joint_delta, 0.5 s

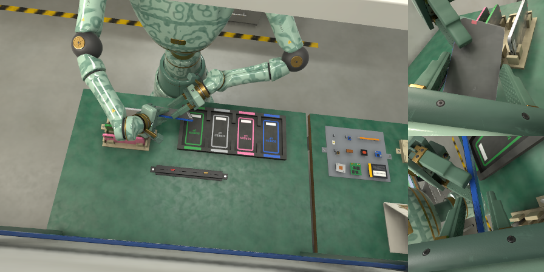R joints 67 9 -79 49 -103 111 -70, 429 -11 146, -60 45 -66, 67 -17 -72, 32. L joints 49 42 -99 111 -40 -31 -112, 396 16 127, 57 -75 -32, -74 -31 -60, 74. Torso joints 418. Base. Camera 862 115 1131, -35 3 -94, -12 99 8

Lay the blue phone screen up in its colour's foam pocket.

R544506492461506531436500 L474541521522501484530490 B500500500
